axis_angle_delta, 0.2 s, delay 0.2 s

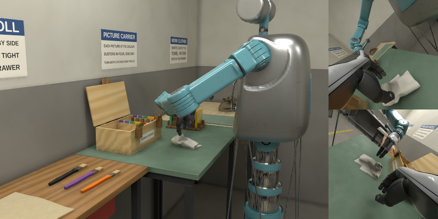R 435 -158 78, 2 5 -100, 29 96 5, 14, tips 15 33 125, 21 62 125, 4 62 126. L 395 30 87, -3 -27 -96, 11 96 -27, 50, tips 15 -14 125, 21 -79 126, 4 -80 125. Base. Camera -145 1436 465, 41 -89 -18, -91 -42 1

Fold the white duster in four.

right position: 0.0 0.0 0.0; gripper: 1.4; thumb: 0.0 0.0 0.0; index: 0.0 0.0 0.0; middle: 0.0 0.0 0.0
left position: 0.0 0.2 0.6; rotation: 0.91 0.42 0.00 1.0; gripper: 5.0; thumb: 0.0 0.1 0.0; index: 0.0 0.0 0.0; middle: 0.0 0.0 0.0
base: 0.0 0.0 0.0
